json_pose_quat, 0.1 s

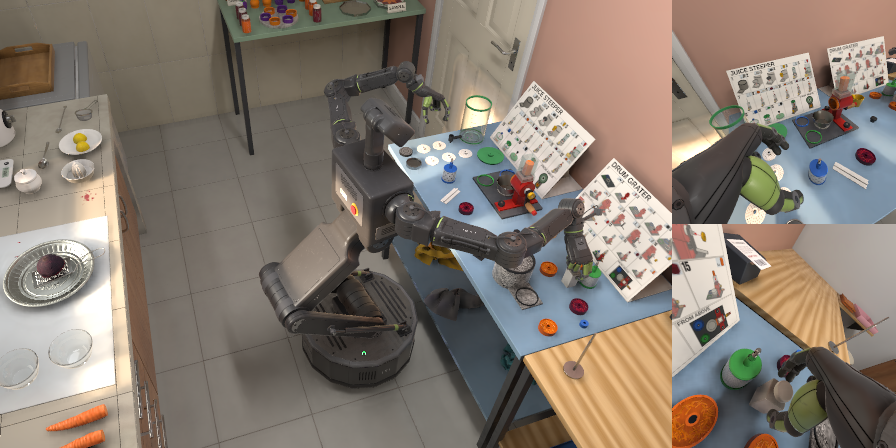R 527 -523 79, 0 1 -100, -16 -99 -1, 48, tips 15 15 124, 24 77 125, 6 78 125, -10 40 66, -21 39 59. L 443 228 239, -10 -48 -87, -98 22 -1, 61, tips 15 -9 125, 24 -85 126, 6 -85 125, -10 -40 66, -21 -39 59. Base. Camera -753 -1244 1569, 32 62 -72, 89 -45 0
{"right": {"position": [0.527, -0.523, 0.079], "rotation": [0.003, -0.997, 0.081, 0.002], "gripper": 0.048, "thumb": [0.015, 0.015, 0.124], "index": [0.024, 0.077, 0.125], "middle": [0.006, 0.078, 0.125], "ring": [-0.010, 0.040, 0.066], "little": [-0.021, 0.039, 0.059]}, "left": {"position": [0.443, 0.228, 0.239], "rotation": [0.195, 0.605, -0.755, 0.161], "gripper": 0.061, "thumb": [0.015, -0.009, 0.125], "index": [0.024, -0.085, 0.126], "middle": [0.006, -0.085, 0.125], "ring": [-0.010, -0.040, 0.066], "little": [-0.021, -0.039, 0.059]}, "base": [0.000, 0.000, 0.000]}

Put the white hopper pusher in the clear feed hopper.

{"right": {"position": [0.527, -0.522, 0.064], "rotation": [0.004, -0.997, 0.081, 0.001], "gripper": 0.040, "thumb": [0.015, 0.019, 0.124], "index": [0.024, 0.072, 0.125], "middle": [0.006, 0.073, 0.125], "little": [-0.022, 0.040, 0.059]}, "left": {"little": [-0.021, -0.040, 0.059]}, "base": [0.000, 0.000, 0.001]}
